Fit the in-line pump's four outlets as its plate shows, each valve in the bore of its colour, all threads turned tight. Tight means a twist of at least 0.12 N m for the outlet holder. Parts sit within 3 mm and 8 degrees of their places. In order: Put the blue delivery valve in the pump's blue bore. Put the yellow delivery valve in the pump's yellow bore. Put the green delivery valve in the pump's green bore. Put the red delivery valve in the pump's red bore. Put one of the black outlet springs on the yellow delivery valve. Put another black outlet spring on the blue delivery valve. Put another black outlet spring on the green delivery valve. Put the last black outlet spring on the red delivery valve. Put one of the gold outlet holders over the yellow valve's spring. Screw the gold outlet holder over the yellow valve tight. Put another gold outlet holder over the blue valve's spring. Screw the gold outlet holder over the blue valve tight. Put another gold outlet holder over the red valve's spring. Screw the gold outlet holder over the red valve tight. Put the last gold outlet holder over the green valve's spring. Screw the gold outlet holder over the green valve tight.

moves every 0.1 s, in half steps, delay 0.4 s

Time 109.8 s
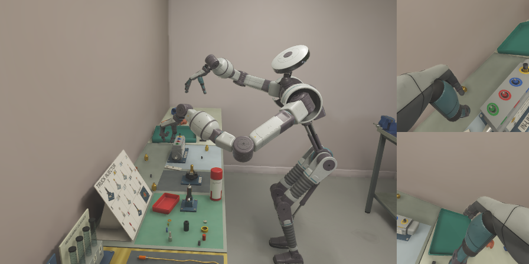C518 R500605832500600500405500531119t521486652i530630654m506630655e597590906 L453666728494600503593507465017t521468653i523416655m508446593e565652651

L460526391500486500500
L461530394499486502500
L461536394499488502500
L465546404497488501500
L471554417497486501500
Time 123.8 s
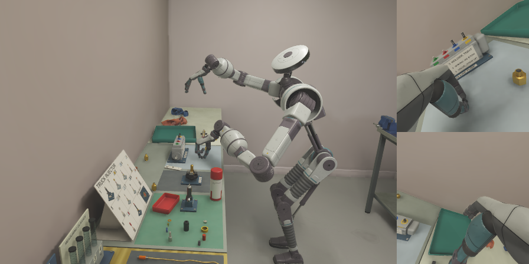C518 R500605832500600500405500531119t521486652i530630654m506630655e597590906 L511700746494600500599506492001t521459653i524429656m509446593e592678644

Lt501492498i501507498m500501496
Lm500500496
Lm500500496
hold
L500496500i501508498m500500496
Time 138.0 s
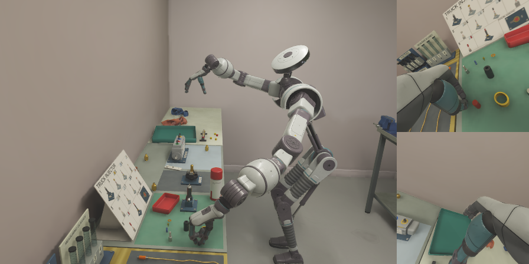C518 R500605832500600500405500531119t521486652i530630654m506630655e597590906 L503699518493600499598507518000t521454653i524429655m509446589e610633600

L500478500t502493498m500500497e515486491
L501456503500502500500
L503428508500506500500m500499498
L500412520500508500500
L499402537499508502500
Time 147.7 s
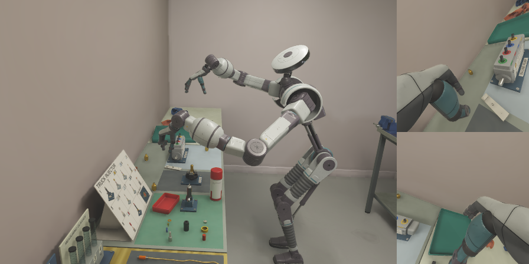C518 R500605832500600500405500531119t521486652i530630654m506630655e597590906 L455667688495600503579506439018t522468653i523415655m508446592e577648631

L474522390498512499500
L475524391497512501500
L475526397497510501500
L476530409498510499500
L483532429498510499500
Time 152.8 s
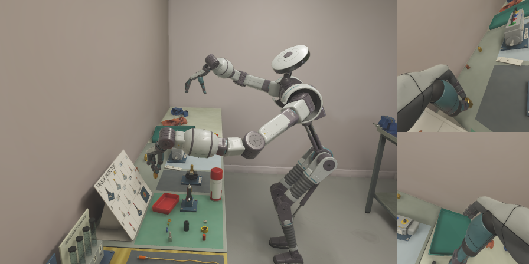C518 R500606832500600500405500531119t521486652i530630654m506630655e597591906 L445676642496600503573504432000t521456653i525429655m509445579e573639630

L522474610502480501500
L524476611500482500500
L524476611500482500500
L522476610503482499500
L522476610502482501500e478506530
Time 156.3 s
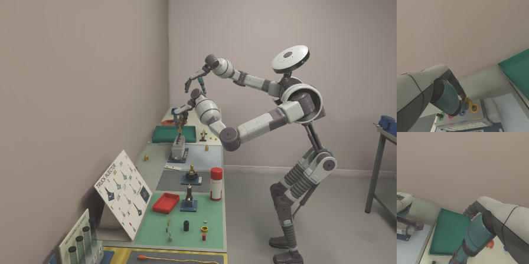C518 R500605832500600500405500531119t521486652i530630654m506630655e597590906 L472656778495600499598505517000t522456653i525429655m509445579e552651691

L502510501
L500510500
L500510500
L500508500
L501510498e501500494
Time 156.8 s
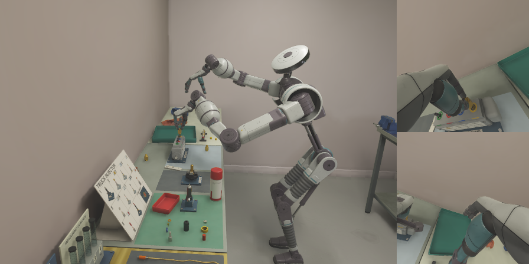C518 R500605832500600500405500531119t521486652i530630654m506630655e597590906 L472659778495600499598505517000t522456653i525429655m509445579e552653691

L501510498
L501510498
L502510501
L500510500
L500508500
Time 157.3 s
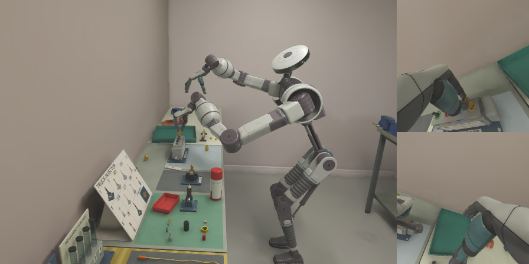C518 R500606832500600500405500531119t521486652i530630654m506630655e597590906 L472662778495600499598505517000t522456653i525429655m509445579e553654691

hold
hold
hold
L500502500501514498500
L497502501499528497500
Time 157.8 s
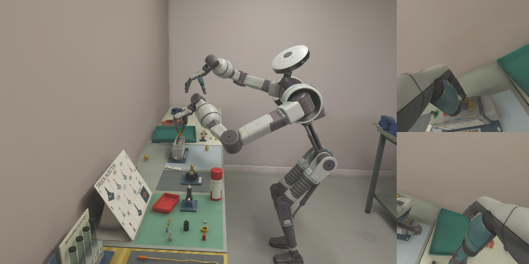C518 R500605832500600500405500531119t521486652i530630654m506630655e597590906 L472664778495600499598505517000t522456654i525429655m509445579e554655690

L498502499500534496500
L498502499500534496500
L497504501502536496500
L497504501502536496500e502492470
L498504499502534496500
L498502499500532496500
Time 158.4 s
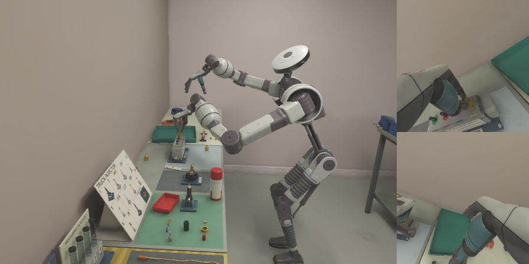C518 R500605832500600500405500531119t521486652i530630654m506630655e597590906 L472664778496600499600504502000t522456654i525429655m509445579e554655687

L499502502502522496500
hold
hold
L500500500500500500500
hold
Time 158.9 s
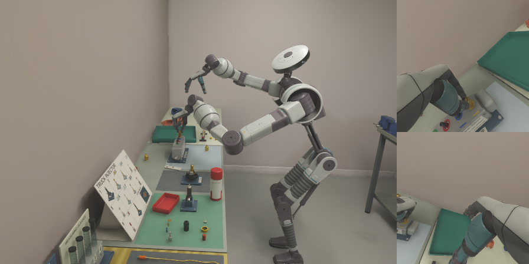C518 R500605832500600500405500531119t521486652i530630654m506630655e597590906 L472664778499600499596501473000t523456654i525429655m509445579e554653680

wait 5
L500500500t501483494i502516494
Lt501484494
Lt500492498i501508498
Lt501500500i501500500
Li500499500
Lt501500500
Lt500501500i500499500
hold
Lt500505500i500495500m500500502
Lt500507499i499492499m500501506
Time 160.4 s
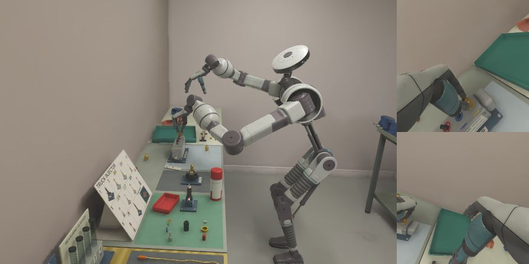C518 R500605832500600500405500531119t521486652i530630654m506630655e597590906 L472664778500600500595500469003t523459654i524427655m509445579e554653680

Lt499509499i498490499m500501505
Lt499509500i498491500m500500507
Lt499506500i499494500m500499505
Lm499499505
hold
Lm500500503
L500504496500494500500
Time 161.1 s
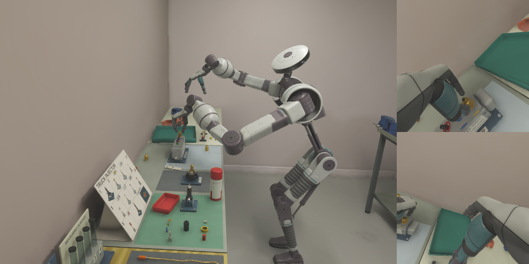C518 R500605832500600500405500531119t521486652i530630654m506630655e597590906 L472664778500600500595500469018t522468653i523416655m509446585e554653680

L498512488500486500500m500500502
L499516482500480500500m500501502
L500516480500478500500
L500512480500476500500
L500512480498476499500
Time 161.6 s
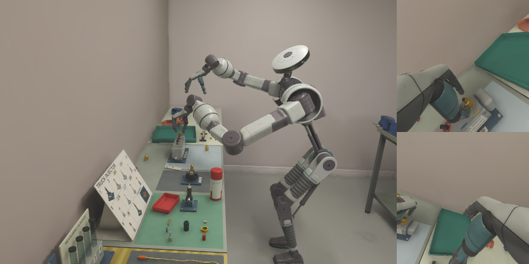C518 R500605832500600500405500531119t521486652i530630654m506630655e597590906 L472664778500600500595500470022t521471653i523413655m509445591e554653680

L509510493498482499500
L526506511
L529502532
L520500550
L500500555e486490542
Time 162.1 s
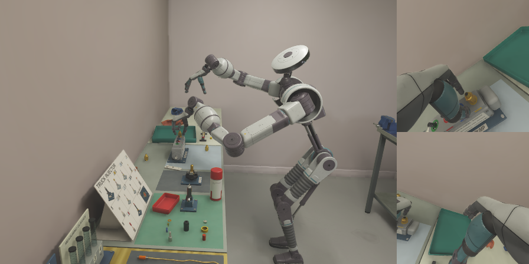C518 R500605832500600500405500531119t521486652i530630654m506630655e597590906 L472668773500600500599500489022t521471653i523413655m509446593e556656679

L482500551i501506499
L467498525i501505500
L459500495i500501500
L467500466
L481500448
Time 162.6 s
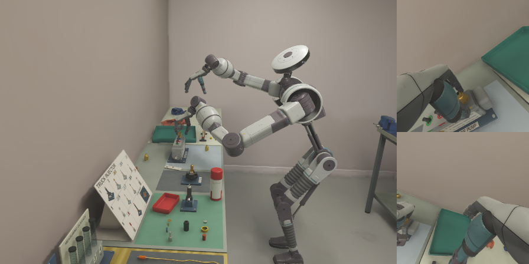C518 R500605832500600501405500531119t521486652i530630654m506630655e597590906 L476669781500600500600500493024t521471653i522409655m509446593e555657686

L502500446t499499500
L519502452t497494499
L535502476t498494499
L540500504t500499500e508508486
L534500532e499502513
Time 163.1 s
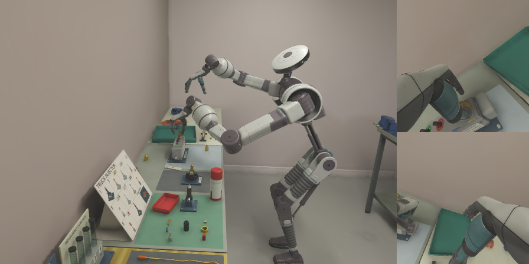C518 R500606832500600500405500531119t521486652i530630654m506630655e597590906 L468669779501600500600499492026t524476654i523413655m509446593e554654687

L519500552e492498534
L498502556
L482502551
L468498523i501505500
L461498494i500501500
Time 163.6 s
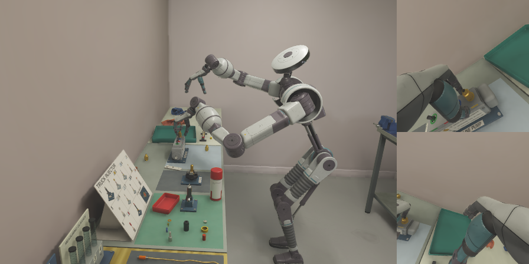C518 R500605832500600500405500531119t521486652i530630654m506630655e597590906 L475669774500600500600500492021t521470653i523413655m509446593e556657681

L466500468
L479502449
L502500446
L520502450t496495499
L533502475t498495499e513510464
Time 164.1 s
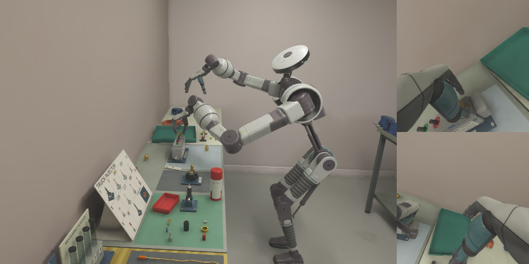C518 R500605833500600500405500531119t521486652i530630654m506630655e597590906 L471669784501600499600499492021t521471653i523414655m509446593e553655689

L540500504e506506485
L533500534t500500501
L519502552t500501500
L498502556
L483502549
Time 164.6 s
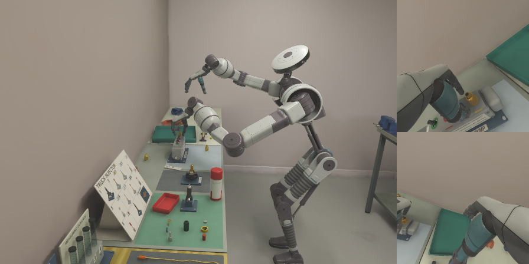C518 R500605832500600500405500531119t521486652i530630654m506630655e597590906 L471669773500600500600500493022t521472653i523413655m509446593e556656680

L468500523i500505499
L459498493i500501500
L466500468
L480500450
L502500446t499499500e511504450
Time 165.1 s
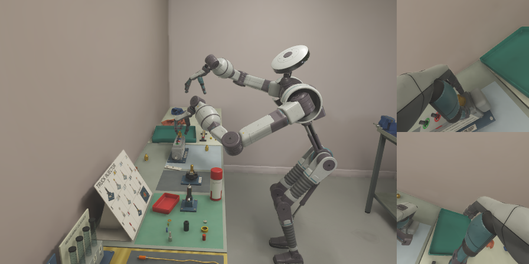C518 R500606832500600500405500531119t521486652i530630654m506630655e597590906 L474669783501600500600499492022t521471653i522412655m509446593e555656688

L520502450t497495500e514506447
L533502475t498495500
L540502504t500498500
L533500534
L521500553t501501500
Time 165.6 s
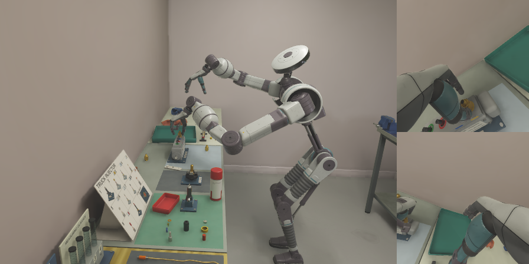C518 R500605832500600500405500531119t521486652i530630654m506630655e597590906 L469669776500600500600500493025t522475653i522413655m509446593e555655684

L498500556t500501500
L481502548i501506499
L466500522i501505499
L461498494i500501500
L468498469e498490480
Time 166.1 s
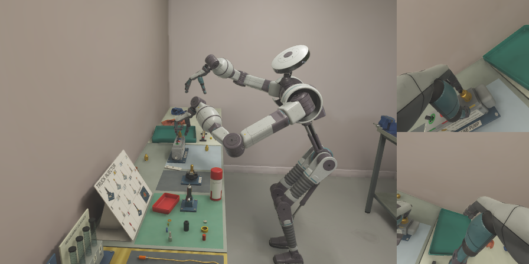C518 R500605832500600500405500531119t521486652i530630654m506630655e597590906 L476669778500600500600500493024t521470653i521407655m509446593e556657683

L480500450e504496460
L502500446e510504452
L518502449t497495499
L533502475t498495499
L540502504t500498500
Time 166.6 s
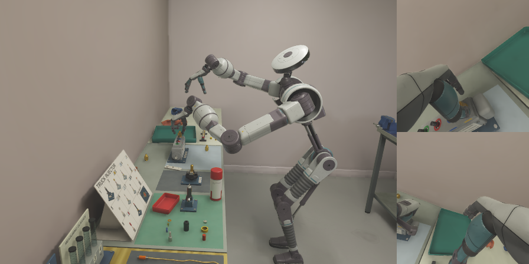C518 R500605832500600500405500531119t521486652i530630654m506630655e597590906 L469669782501600499600499492022t522472653i522413655m509446593e554654688

L533500534
L521500553t501501500
L498500556t500501500
L483502549i501506499
L468500523i501505499
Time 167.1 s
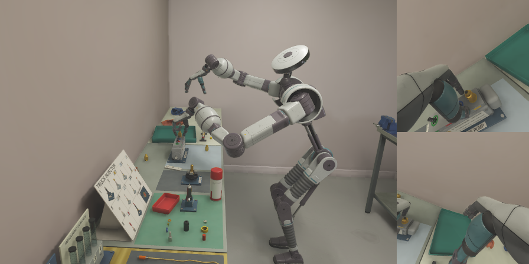C518 R500605832500600500405500531119t521486652i530630654m506630655e597590906 L474669773500600500600500492021t521470653i522413655m509446593e556657680

L460498496i500501500e491484505
L466500468e496488479
L479500447
L502502446t499499500
L517502451t497495499
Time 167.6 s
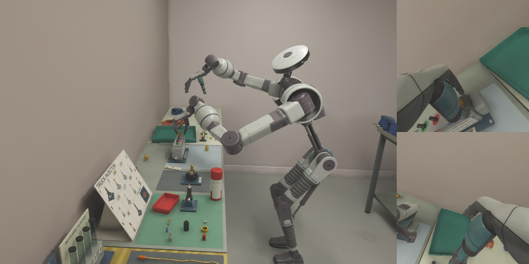C518 R500606832500600500405500531119t521486652i530630654m506630655e597590906 L473669784501600499600499492021t521471653i523413654m509446593e554656690

L524502469t498495499
L515500487t500499500
hold
hold
hold
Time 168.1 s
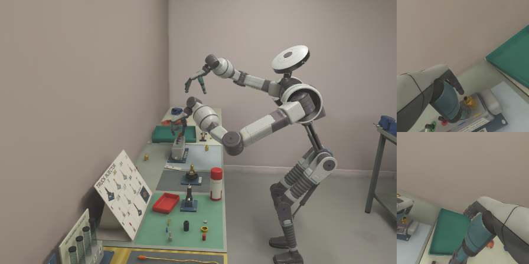C518 R500605832500600500405500531119t521486652i530630654m506630655e597591906 L470669774500600500600500493022t521472653i522413655m509446593e555655682

L516500509
L530500522
L530500541
L514500554
L491500555
